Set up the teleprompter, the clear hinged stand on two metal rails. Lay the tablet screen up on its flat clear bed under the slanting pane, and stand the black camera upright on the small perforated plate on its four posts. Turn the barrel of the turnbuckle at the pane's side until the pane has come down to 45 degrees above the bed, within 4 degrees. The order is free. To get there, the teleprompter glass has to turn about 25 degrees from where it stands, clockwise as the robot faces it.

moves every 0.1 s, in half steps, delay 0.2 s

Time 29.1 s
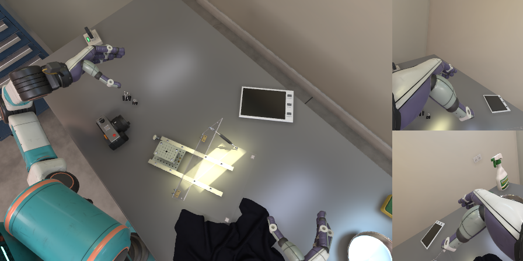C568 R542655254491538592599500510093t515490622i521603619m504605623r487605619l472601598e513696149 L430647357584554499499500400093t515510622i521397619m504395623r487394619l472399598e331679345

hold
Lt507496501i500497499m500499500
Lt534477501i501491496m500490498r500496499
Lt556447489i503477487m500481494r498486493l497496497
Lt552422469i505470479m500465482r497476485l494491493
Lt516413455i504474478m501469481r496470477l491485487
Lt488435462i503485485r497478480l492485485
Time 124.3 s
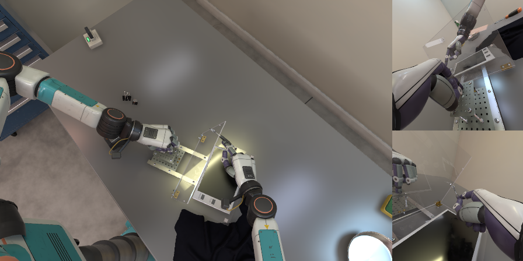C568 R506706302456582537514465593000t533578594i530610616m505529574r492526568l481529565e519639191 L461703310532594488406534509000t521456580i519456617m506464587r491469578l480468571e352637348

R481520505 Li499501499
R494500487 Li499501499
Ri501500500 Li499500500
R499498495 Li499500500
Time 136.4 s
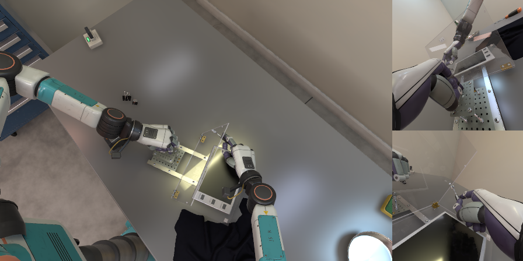C568 R506709309456582537513465593000t533578594i528611615m505529574r492526568l481529565e518641198 L461703310532594488406533509000t521456580i519458616m506464587r491469578l480468571e352637348

R487504483i502497501
R481508481
R491498476i503494503
R505488477 Li498497502
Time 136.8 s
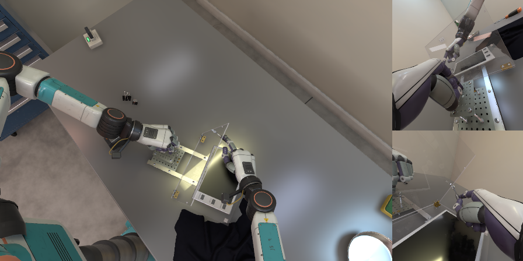C568 R505708305456582537514465593000t533578594i527617612m505529574r492526568l481529565e518640194 L461703310532594488406533509000t521456580i519457615m506464587r491469578l480468571e352637348

R526482511i501494503
R537488544i499498501 Li499498501
R510508548 Li499500500
R480528530
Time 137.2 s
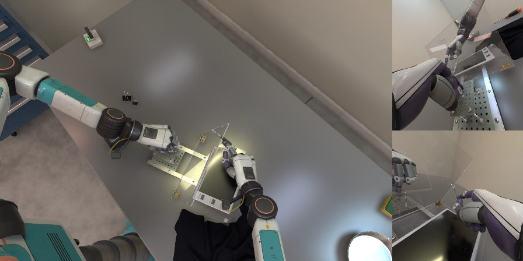C568 R506706301456582537514465593000t533578594i530611615m505529574r492526568l481529565e519638191 L461703310532594488406533509000t521456580i519457616m506464587r491469578l480468571e352637348

R479520504 Li499500500
R491500485
R496496479 Li500501500
R494498480i501498501
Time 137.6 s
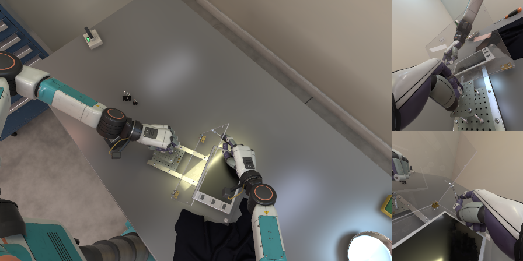C568 R506709309456582537513465593000t533578594i528611616m505529574r492526568l481529565e518641198 L461703310532594488406533509000t521456580i519458616m506464587r491469578l480468571e352637348

R488504481i502497501
R483508482
R489498477i503494503
R503486476
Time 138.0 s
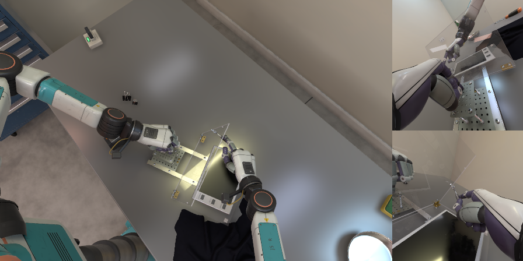C568 R505708305456582538514465593000t533578594i527617613m505529574r492526568l481529565e519640194 L461703310532594488406533509000t521456580i519459616m506464587r491469578l480468571e352637348

R527482509i501493503 Li499499500
R537488544i499498501e500500542
R510510548i499500500 Li499499500
R480530530
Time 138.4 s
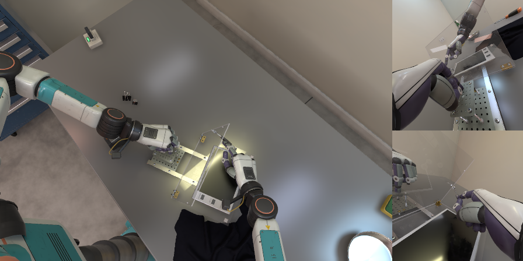C568 R507706302456582537514465593000t533578594i530610616m505529574r492526568l481529565e519638192 L461703310532594488406533509000t521456580i519458616m506464587r491469578l480468571e352637348

R479518504
R491500485 Li499500500
R496494479
R495498481i501498501
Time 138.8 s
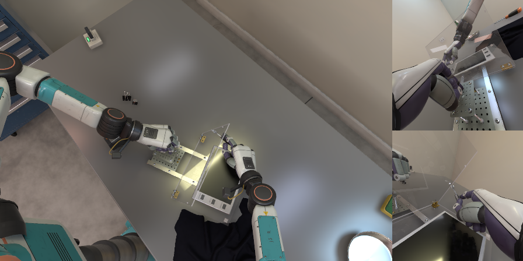C568 R506709309456582537513465593000t533578594i529611616m505529574r492526568l481529565e518642198 L461703310532594488406533509000t521456580i519458615m506464587r491469578l480468571e352637348

R487504483i502495502 Li500501500
R481506481i502493503
R490498475
R505488477i503491504
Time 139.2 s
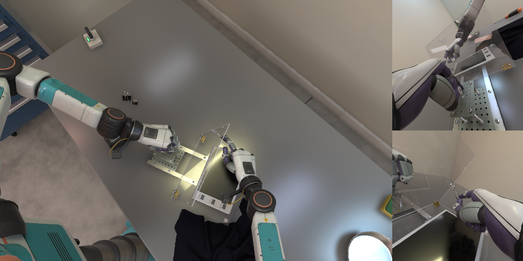C568 R505708305456582537514465593000t533578594i527617612m505529574r492526568l481529565e518641193 L461703310532594488406533509000t521456580i519459615m506464587r491469578l480468571e352637348

R527482509i501495502
R537486544i499500500
R509510547
R478528531i499502499
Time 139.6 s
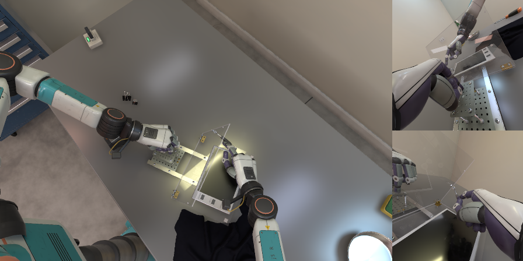C568 R507706302456582537514465593000t533578594i530609616m505529574r492526568l481529565e519639191 L461703310532594488406533509000t521456580i519458616m506464587r491469578l480468571e352637348

R479520504 Li499500500
R494500487 Li499500500
R500496488 Li499499500
Ri501498501
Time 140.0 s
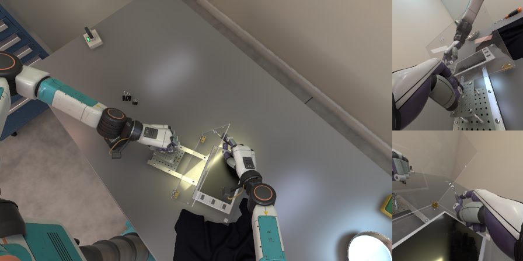C568 R506709309456582537513465593000t533578594i529610616m505529574r492526568l481529565e518642198 L461703310532594488406533509000t521456580i519459616m506464587r491469578l480468571e352637348

R498500499
Ri502497502
R499500497i502496502
R496500491i502495502 Li499500500
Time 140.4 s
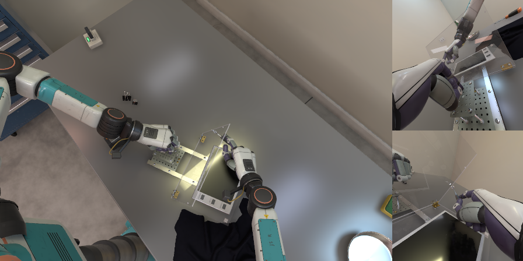C568 R506708307456582537514465593000t533578594i528613614m505529574r492526568l481529565e518641196 L461703310532594488406533509000t521456580i519458615m506464587r491469578l480468571e352637348

R494500482i502496502
R486506480i502494502 Li500501500
R481508481i502493503
R489498477 Li500501500
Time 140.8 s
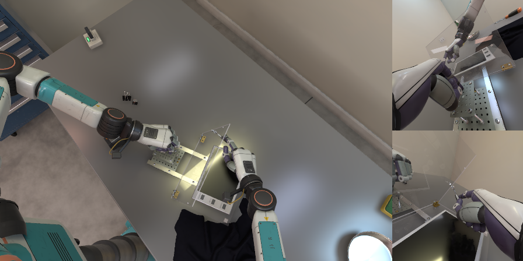C568 R506708305456582537514465593000t533578594i528615613m505529574r492526568l481529565e518641194 L461703310532594488406533509000t521456580i519458615m506464587r491469578l480468571e352637348

R504488479i503490504
R529482511i500496502
R537488544i499501500
R509510547
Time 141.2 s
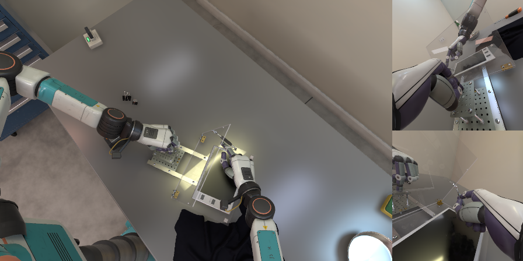C568 R505707300456582537514465593000t533578594i530609616m505529574r492526568l481529565e519640189 L461703310532594488406533509000t521456580i519459616m506464587r491469578l480468571e352637348

R478528531i499502499
R477520503 Li499500500
R492502483i500501499
R496494479 Li499499500
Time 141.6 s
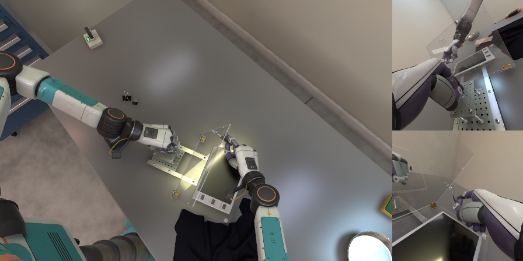C568 R507709308456582537513465593000t533578594i529610616m505529574r492526568l481529565e518641198 L461703310532594488406533509000t521456580i519459616m506464587r491469578l480468571e352637348

R495496481i501496502
R487502483i501496502
R481508481i501492504
R489500477i503493503
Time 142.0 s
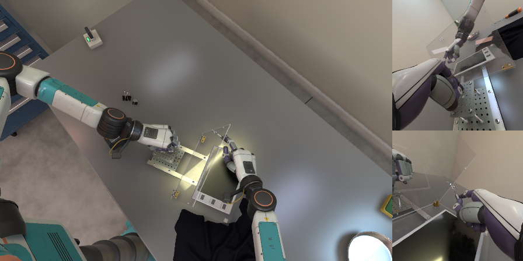C568 R506708305456582537514465593000t533578594i528616613m505529574r492526568l481529565e518641194 L461703310532594488406533509000t521456580i519459615m506464587r491469578l480468571e352637348

R504488479i503490505
R529482511i501495502 Li499500500
R537486544i499500500 Li500501500
R509510547
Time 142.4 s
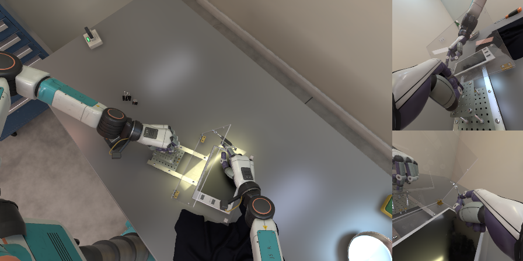C568 R505707300456582537514465593000t533578594i530610616m505529574r492526568l481529565e519640189 L461703310532594488406533509000t521456580i519458615m506464587r491469578l480468571e352637348

R480528530 Li500501500
R479520504
R491500485
R496494479
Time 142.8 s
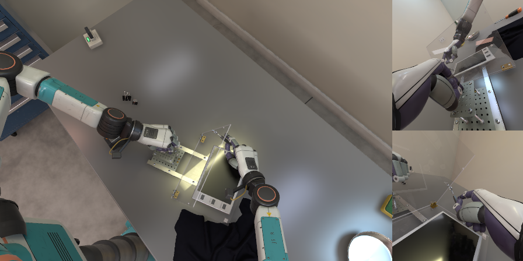C568 R507709308456582537513465593000t533578594i529610616m505529574r492526568l481529565e518641198 L461703310532594488406533509000t521456580i519459615m506464587r491469578l480468571e352637348

R494498480
R486504480i502495502
R481508481 Li500499500
R490500478i503493503
